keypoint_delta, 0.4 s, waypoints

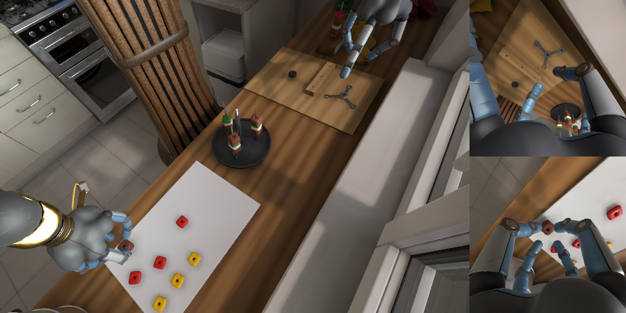R -381 568 87, 0 100 1, 84 0 -55, 42, tips 0 -31 179, 30 0 179, 0 31 178, -30 0 179. L 343 439 609, 0 100 0, 80 0 -60, 36, tips 0 28 179, 146 0 157, 0 -28 179, -146 0 157. Camera 637, -10 86 51, 99 11 0

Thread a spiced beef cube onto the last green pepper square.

R502537501495500501503500496t500501500i499500500m500500500r500500500 L500500500497500503504500498t500500500i500500500m500500500r500500500
